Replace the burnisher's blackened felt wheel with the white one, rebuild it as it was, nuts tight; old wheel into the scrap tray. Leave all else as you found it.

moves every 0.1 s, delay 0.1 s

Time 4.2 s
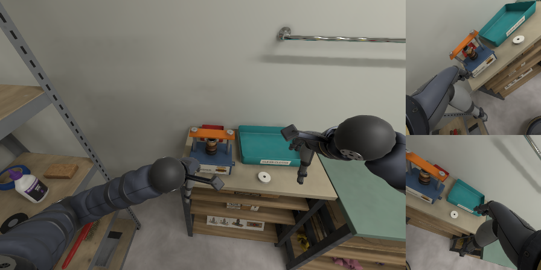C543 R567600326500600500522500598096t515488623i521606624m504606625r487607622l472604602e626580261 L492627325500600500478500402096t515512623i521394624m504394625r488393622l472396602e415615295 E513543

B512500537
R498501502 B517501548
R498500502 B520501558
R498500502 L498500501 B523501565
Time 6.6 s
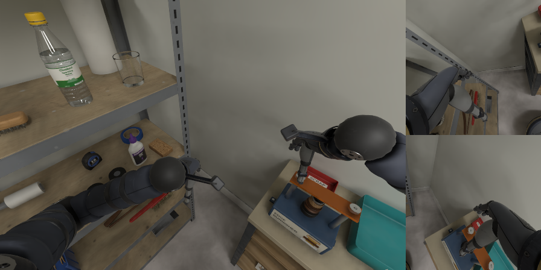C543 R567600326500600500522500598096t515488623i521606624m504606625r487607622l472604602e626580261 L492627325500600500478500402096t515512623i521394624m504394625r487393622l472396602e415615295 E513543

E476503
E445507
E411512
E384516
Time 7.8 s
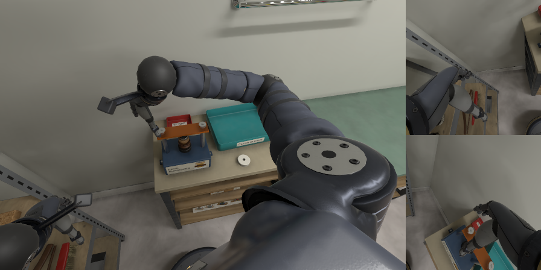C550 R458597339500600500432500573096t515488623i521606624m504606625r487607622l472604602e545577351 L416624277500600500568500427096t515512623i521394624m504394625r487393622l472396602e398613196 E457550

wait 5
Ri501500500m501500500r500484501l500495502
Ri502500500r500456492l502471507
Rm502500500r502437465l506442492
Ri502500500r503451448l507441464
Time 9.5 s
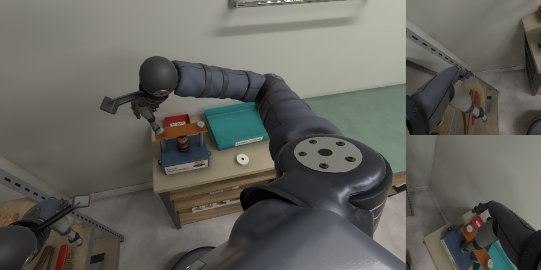C550 R462598341500600500434500575081t515498624i524592626m506596625r490540566l479539560e552577350 L416624277500600500568500427096t515512623i521394624m504394625r487393622l472396602e398613196 E457550

R544511522500521500500t500513500i500489500m500488500
R545513523500525500500t500512500i500489500m500488500
R545515523500526500500t500512500i500489500m500488500
R545516523500525499500t500510500i500495500m500490500
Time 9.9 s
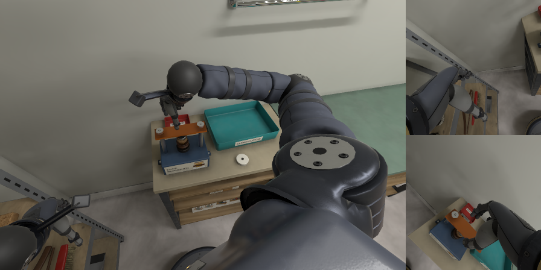C550 R481603351499600500462500593053t515512625i524579626m506582625r490540566l479539560e569574346 L416624277500600500568500427096t515512623i521394624m504394625r487393622l472396602e398613195 E457550

R540518520500521499500t500502500i500495500m500495500
R533519517500515500500t500502500m500497500
R522517511500508500500t500502499i500497499m500498499
R512513506t501517497i499491498m500491498r500500498l500500498
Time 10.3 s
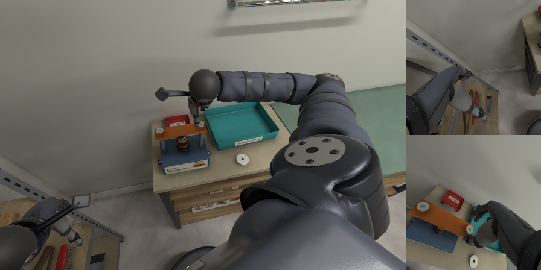C550 R497611360499600500489500599040t515518625i524573626m506574625r490540566l479539560e582570341 L416624277500600500568500427096t515512623i521394624m504394625r487393622l472396602e398613195 E457550

R504508502t500502500i500499500m500499500r500500499l500499500
Ri500502501m500502501r501500500
Rr500500501l500500501
hold
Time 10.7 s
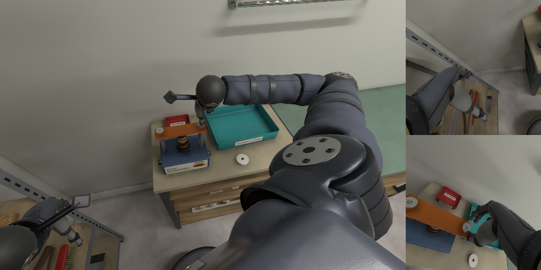C550 R499614361500600500490500600032t515524624i524571625m506571625r490540565l479539560e583569340 L416624277500600500568500427096t515512623i521394624m504394625r487393622l472396602e398613196 E457550

hold
hold
hold
R499507500
R499514500
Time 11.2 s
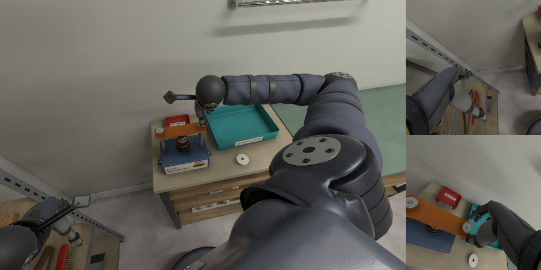C550 R499615361500600500490500599037t515521624i524573626m506573625r490540566l479539560e583570340 L416624277500600500568500427096t515512623i521394624m504394625r487393622l472396602e398613196 E457550

R500514500
R500510500
R500506500
hold
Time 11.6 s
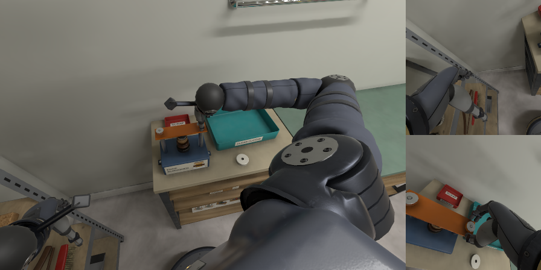C550 R499620361500600500490500599037t515521624i524573626m506573625r490540566l479539560e583571340 L416624277500600500568500427096t515512623i521394624m504394625r487393622l472396602e398613196 E457550

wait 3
Rt500506500i500494500m500495500
hold
R500499500i500493500m500495500
Rt500505500i500493500m500495500
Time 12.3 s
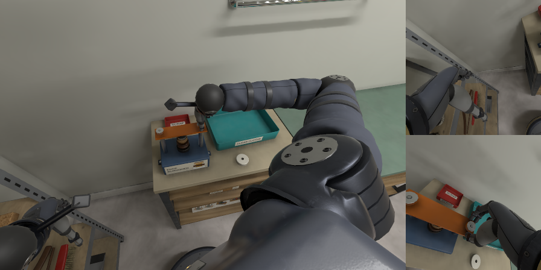C550 R499620361500600500490500599029t515525624i524568626m506570626r490540566l479539560e583571340 L416624277500600500568500427096t515512623i521394624m504394625r487393622l472396602e398613196 E457550

Rt500504500i500493500m500495500
Rt500499500i500498500m500495500
Ri500499499m500495500
Rt500503499i500495498m500499499
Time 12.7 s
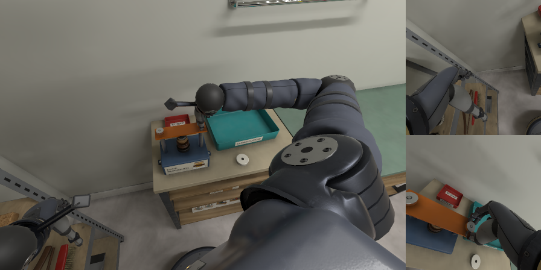C550 R499620361500600500490500600023t515526625i524564627m506565626r490540566l479539560e583571340 L416624277500600500568500427096t515512623i521394624m504394625r487393622l472396602e398613196 E457550

Rt501513497i499491498m500497498r500500499l500500499
Rt501519495i498488497m500493496r500500497l501500497
R500500499500495500500
R500500499500484500500i498488496m500492497r500500497
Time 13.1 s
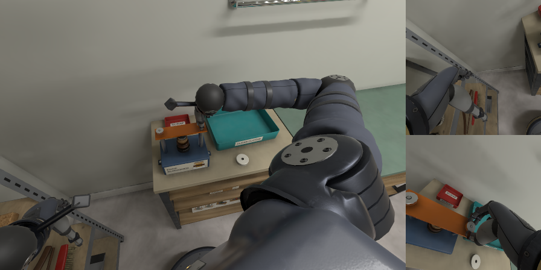C550 R499620361500600500489500599020t515528624i524563626m506563625r490540564l479539558e584571339 L416624277500600500568500427096t515512623i521394624m504394625r487393622l472396602e398613196 E457550

R500499499500476500500t502518495r500500497l501500497
R501499499500474500500i498488496
R501500499500474500500t502521494i497487496m500491497r500500497
R500500499500474500500t502523492i497485495m500490496r500500497l500500498
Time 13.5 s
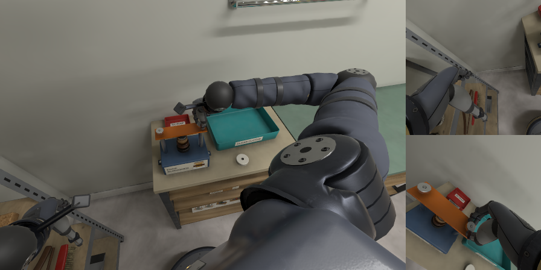C551 R499620361500600500456500590019t515528624i525563626m506563625r490540561l479539555e591562335 L416624277500600500568500427096t515512623i521394624m504394625r487393622l472396602e398613195 E457550

R501500499500473500500l500500498
R501500499500473500500r500501497l500500498
R501500500499474500500l500501498
R501500500499474500500
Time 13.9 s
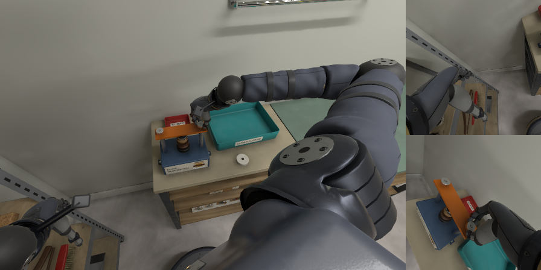C551 R499620361501600500424500565019t515529624i525563626m507563625r490540558l479539553e596556332 L416624277500600500568500427096t515512623i521394624m504394625r487393622l472396602e398613195 E457550

R500500500500480501500
R500500500500490501500t503522493m499490496r499501499l500501499
hold
hold
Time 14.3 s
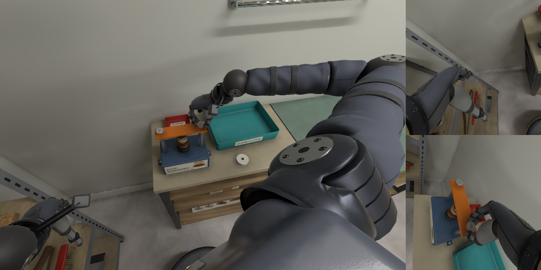C550 R499620361500600500411500546019t515528624i525562626m506563625r490541557l478541551e596555331 L416624277500600500568500427096t515512623i521394624m504394625r487393622l472396602e398613196 E457550

Rt502517495i498489496m500493497r500501500
Rt501506499i499496499m500498499r501500500
Rt500499500i500501500m500501500
Rt500498500i500502500m500502500r500499500
Rt500497500i500503500m500503500
Rt500496500i500504500m500504500
Rt500494500i499509499m500507500r500499502l501498502
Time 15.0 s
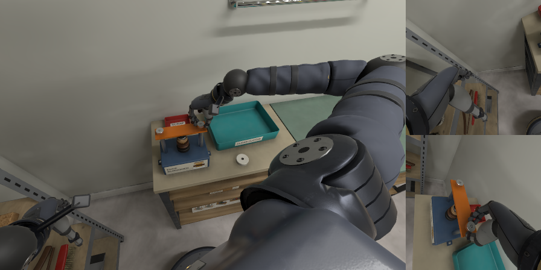C550 R499620361500600500411500546025t515525624i525565626m506566625r490541556l478541551e597555331 L416624277500600500568500427096t515512623i521394624m504394625r487393622l472396602e398613196 E457550

Rt500497500i499507499r500499506l500498505
R500499499i499504500r500499505l500499504
Rl500500503
R503500501i500499500r500501504l501500502
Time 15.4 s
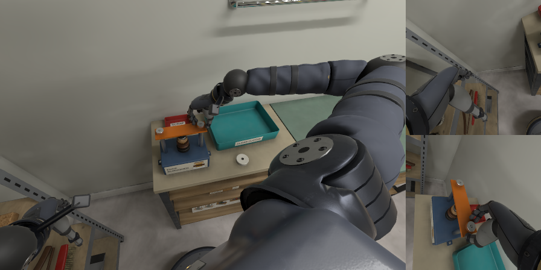C550 R499620361500600500411500546036t515521624i524573626m506572625r490540561l478539555e597554331 L416624277500600500568500427096t515512623i521394624m504394625r487393622l472396602e398613196 E457550

R518500509
R528500512r500501503l500500502
R509500484r500500502l500500502
R481501456i499495499
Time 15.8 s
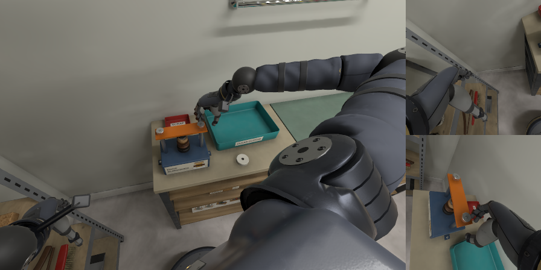C551 R505620362500600501412499547040t515522624i522581626m506572625r490540565l478539558e600548327 L416624277500600500568500427096t515512623i521394624m504394625r487393622l472396602e398613195 E457550

R460501466i501489499l500500502
R458500497i500489499m502491499
R486498536i500498500m501496499
R519500553500499500500i500501500m500499500
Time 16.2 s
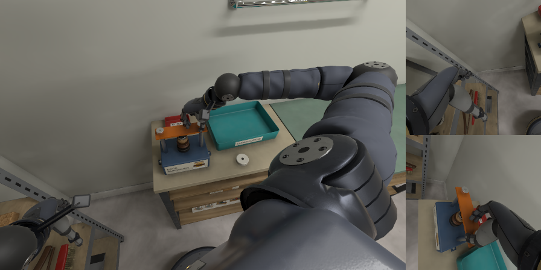C550 R492620358500600500411500546034t515522624i523570625m506572625r490540566l478539559e594560335 L416624277500600500568500427096t515512623i521394624m504394625r487393622l472396602e398613197 E457550

R541500531
R546500501t483504500i500502500e526460475
R515502463t491505499
R480499447t498501500
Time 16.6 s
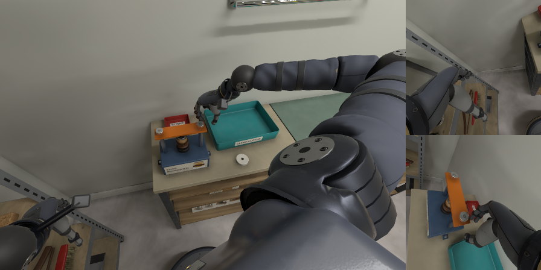C551 R505620364500600500411500546036t516521624i523572625m506572625r490540566l478539560e598551328 L416624276500600500568500427096t515512623i521394624m504394625r487393622l472396602e397613195 E457550

R456500464i501498500
R454500492i502486499
R486497534i501496500m501496499
R521500553i501499500
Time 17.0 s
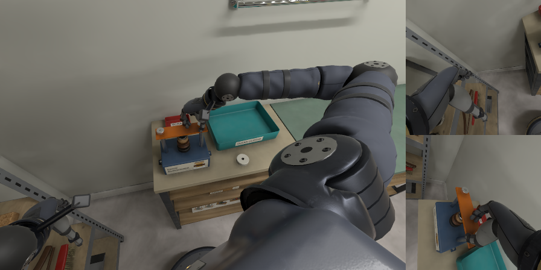C550 R493619361500600500411500546036t518521625i523571625m506572625r490540566l478539560e593561336 L416624277500600500568500427096t515512623i521394624m504394625r487393622l472396602e399613197 E457550

R543501532
R548501503t484504500
R515502464t491506499 L501500503
R479499446t498502499 L499500499
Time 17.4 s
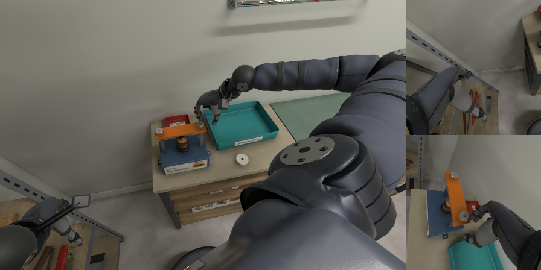C551 R505620362500600501412500547036t517521624i521573625m506572625r490540566l478539560e599548326 L416624277500600500568500427096t515512623i521394624m504394625r487393622l472396602e397613195 E457550

R455499463i502499500
R452499490i504486499
R484496532i501496499
R520500552i501499500
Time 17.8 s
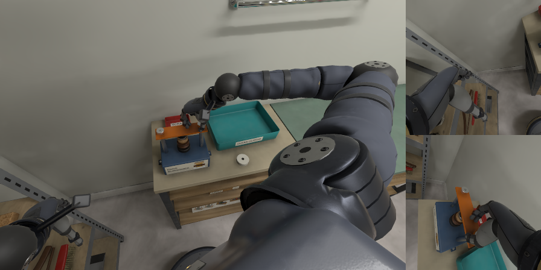C550 R493619361500600500411500546035t518522624i523572625m506572625r490540566l478539560e593561336 L417624277500600500568500427096t515512623i521394624m504394625r487393622l472396602e399613197 E457550

R543501533
R549501504t484500502
R517502467t486505500
R480500447t496501500
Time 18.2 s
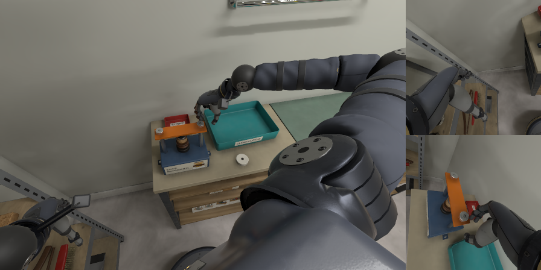C551 R505620362500600501412499547036t517521625i521573626m506572625r490540566l478539560e599548326 L416624276500600500568500427096t515512623i521394624m504394625r487393622l472396602e397613195 E457550

R455499463t498501500i502499500
R448499486i507488499
R481497529 L496500493
R519499550i500499500 L501499499
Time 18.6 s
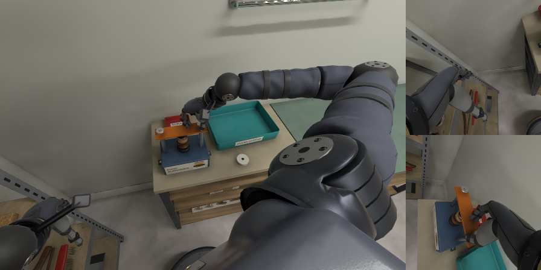C550 R493619361500600500411500546035t518521625i524571625m506572625r490540566l478539560e594561336 L416624277500600500568500427096t515512623i521394624m504394625r487393622l472396602e399613197 E457550

R544501533
R549501505t483502500e527459474 L504500505
R516502466t488505499e516476483
R479499446t497501500
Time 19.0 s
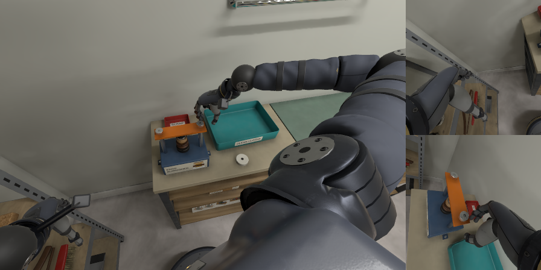C551 R506620364500600500411500546035t517521624i523572625m506572625r490540566l478539560e598550327 L416624277500600500568500427096t515512623i521394624m504394625r487393622l472396602e397613195 E457550

R455498463i502499500
R449499487t501500500i506488499m501499500 L496500494
R483497531i502496499m501496499 L497499493
R520500551i501499500 L501499500
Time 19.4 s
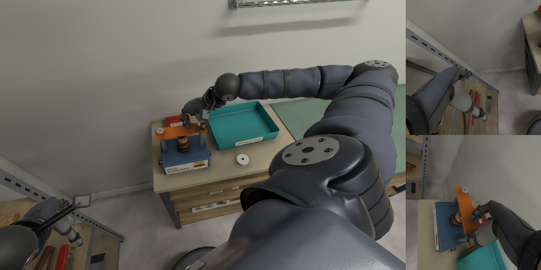C550 R493619361500600500411500546035t518521625i523572625m506572625r490540566l478539560e594560336 L416624277500600500568500427096t515512623i521394624m504394625r487393622l472396602e399613197 E457550

R543501532
R549501504t484501501
R516502466t488506499 L502500503
R479499447t497502500
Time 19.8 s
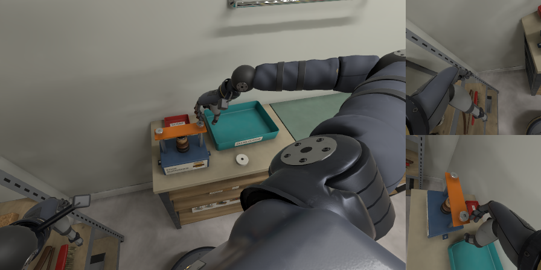C551 R505620362500600501412499547037t517521625i521573626m506572625r490540566l478539560e599549326 L416624276500600500568500427096t515512623i521394624m504394625r487393622l472396602e397613195 E457550

R454499463i502499500 L496500496
R448499486i507489499
R482496530
R520499551i501499500
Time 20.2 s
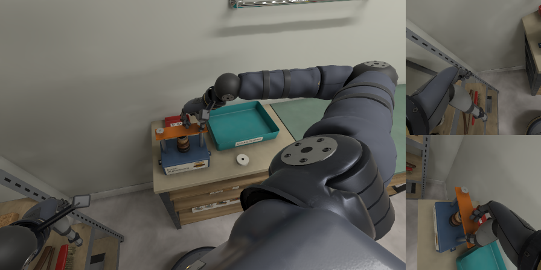C550 R493619361500600500411500546035t518522625i524571625m506572625r490540566l478539560e594561336 L416624277500600500568500427096t515512623i521394624m504394625r487393622l472396602e399613197 E457550

R544501533 L504500504
R550501503t485500500i500501500 L504500505
R517502466t487505499
R479500447t497501499
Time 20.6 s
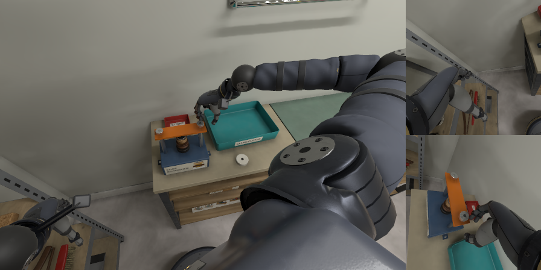C551 R505620362500600501412499547036t517521624i521573625m506572625r490540566l478539560e599548326 L416624277499600500568500427096t515512623i521394624m504394625r487393622l472396602e397613195 E457550

R454499463t498500500i502499500
R449499488i506487499 L496500494
R483496532
R521500552i500499500
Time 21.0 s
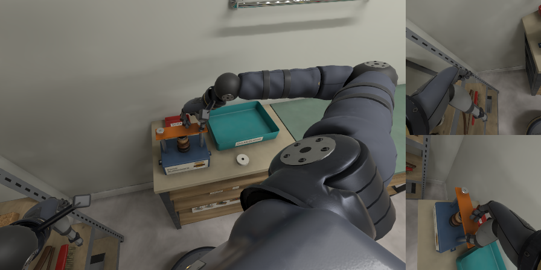C550 R493619361500600500411500546036t517521624i523572625m506572625r490540566l478539560e594561336 L417624277500600500568500427096t515512623i521394624m504394625r487393622l472396602e400613197 E457550

R544502532
R549502503t484501501e528461473 L503500504
R516502466t488505499
R480499447t497502500
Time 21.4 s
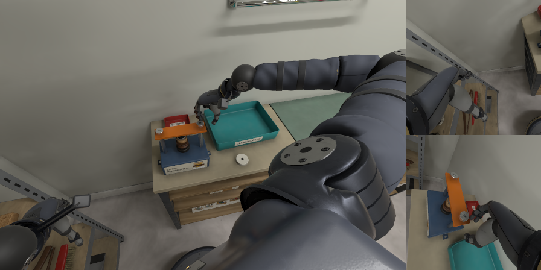C551 R505619362500600501412499547037t517521624i521573625m506572625r490540566l478539560e599549326 L416624276500600500568500427096t515512623i521394624m504394625r487393622l472396602e397613195 E457550

R455499464t498501500i502499500
R452501491i504486499
R485497534i501496500
R521500553i501499500
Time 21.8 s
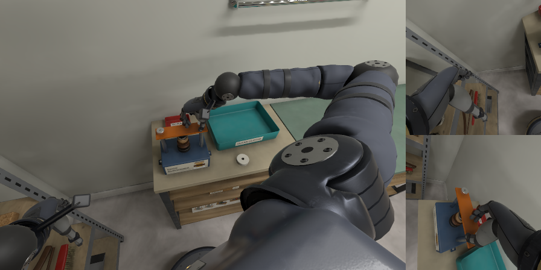C550 R492619358500600500411500546035t515522624i523572625m506572625r490540566l478539560e594559335 L416624277500600500568500427096t515512623i521394624m504394625r487393622l472396602e399613197 E457550

R543501532
R547502502t485502500
R515502464t491504499
R479499446t498501500
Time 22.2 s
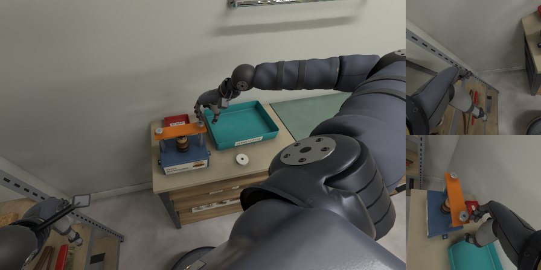C551 R505619362500600501412499547036t517521624i522574626m506572625r490540566l478539560e599548326 L416624276500600500568500427096t515512623i521394624m504394625r487393622l472396602e397613195 E457550

R456499463i502498500
R454501492i503486499
R485498535i500497500
R518501552
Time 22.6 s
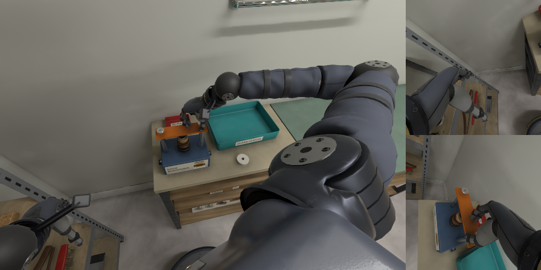C550 R493619361500600500411500546035t518521625i524571625m506572625r490540566l478539560e593560336 L416624277500600500568500427096t515512623i521394624m504394625r487393622l472396602e399613197 E457550

R525501523i500501500
R518501491t484504500 L502500502
R505502480t490508499
R499499490t497502499
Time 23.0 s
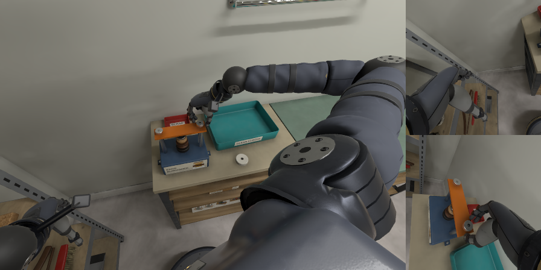C551 R498619362500600500411500546036t517521625i524572625m506572625r490540566l478539560e595555331 L416624277500600500568500427096t515512623i521394624m504394625r487393622l472396602e397613195 E457550

Rt498501500
hold
hold
hold
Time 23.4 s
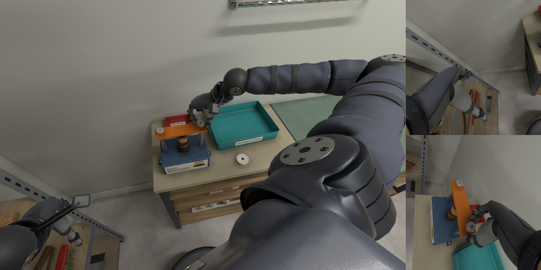C550 R499619361500600500411500546035t514522624i524572625m506572625r490540566l478539560e597554331 L416624277500600500568500427096t515512623i521394624m504394625r487393622l472396602e398613196 E457550

R500500500
Rt501505500i500495500m500495500
hold
Ri500495500
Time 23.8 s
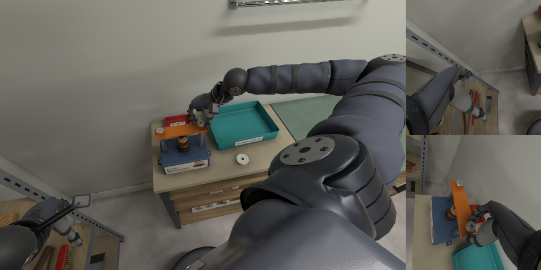C550 R499619361500600500411500546028t515525624i524568625m506569625r490540566l478539560e597554331 L416624277500600500568500427096t515512623i521394624m504394625r487393622l472396602e398613196 E457550

Rt500504500i500495500m500495500
Rt500504500i500495500
Rt500501500i500499500m500495500
Ri500498500m499500500
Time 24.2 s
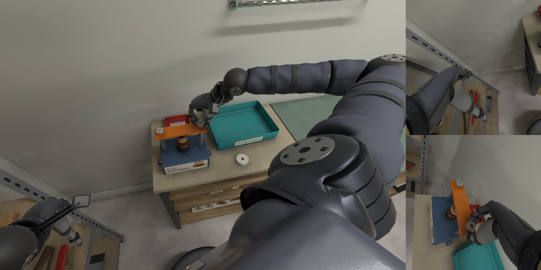C550 R499619361500600500411500546022t515527625i524565626m506564625r490540566l478539560e597554331 L416624277500600500568500427096t515512623i521394624m504394625r487393622l472396602e398613196 E457550

Rt501508498i499496499m500498499r500500499l501500499
Rt501514496i499493498m500496498r500500497l501500497
Rm500495498
R500499500500494500500i499492498m500494498r500500497
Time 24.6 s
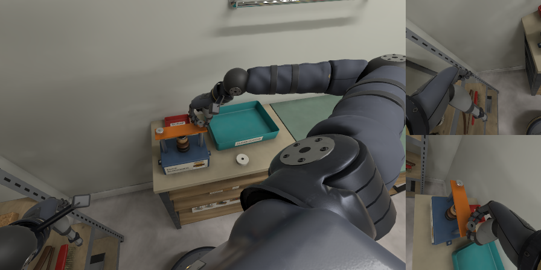C550 R499619361500600500411500546020t515529624i524565626m506564625r490540564l479539557e597554331 L416624277500600500568500427096t515512623i521394624m504394625r487393622l472396602e398613196 E457550

R500498500500482500500t501512497r500500497l500500498
R500497500500474500500l501500498
R499497500500471500500t502513497r500500497l501501498
R500495500500477500500t502515496i498491497m499493497r500500497l500501498
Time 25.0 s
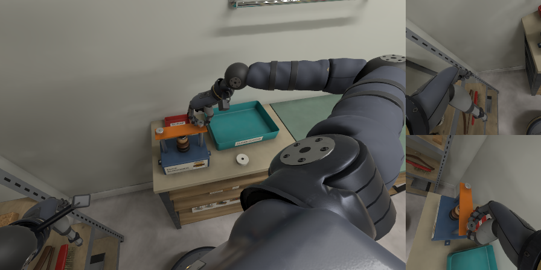C550 R499618361500600500401500513020t515529624i524564626m506564625r491540561l479540555e596556332 L416624277500600500568500427096t515512623i521394624m504394625r487393622l472396602e398613196 E457550

R500492500t502517495m499492497l500500498
R500492500500498500500i498490497r499501497l500500498
R500493499l500501498
R500495499
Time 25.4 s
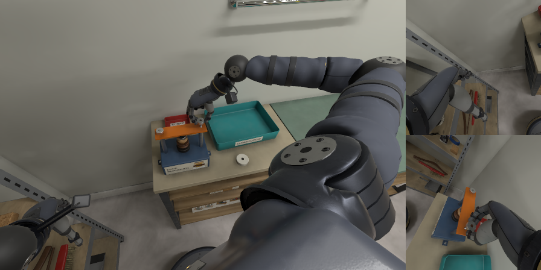C550 R499615361500600500400500504019t515529624i524564625m505563625r490541557l479540552e595556332 L416624277500600500568500427096t515512623i521394624m504394625r487393622l472396602e398613196 E457550

hold
Rm500493497r500502499l500501499
hold
R500499500
R503497500
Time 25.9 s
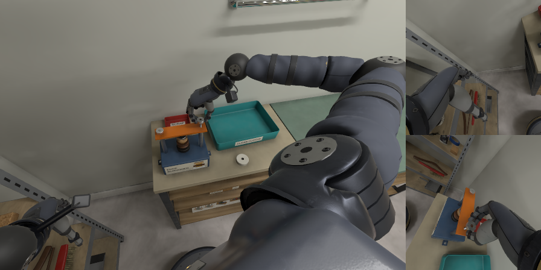C551 R499615361500600500400500504019t515529624i524564625m506563625r490542556l478542551e595556332 L416624277500600500568500427096t515512623i521394624m504394625r487393622l472396602e398613196 E457550

R508492501
R519493501
R533500502e516477482
R544509502500501500500e520474475
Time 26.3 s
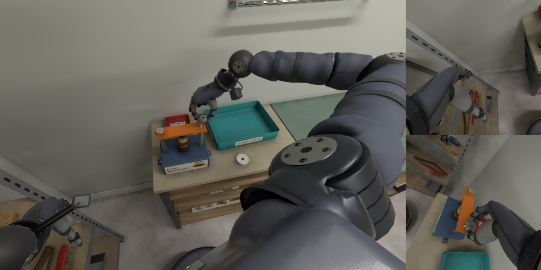C551 R503612361500600500400500504019t515529624i524564625m506563625r490543556l478542551e598552329 L416624277500600500568500427096t515512623i521394624m504394625r487393622l472396602e398613195 E457550

R549514503e518474474
R549518503500502500500
R548520503
R548521503500502500500
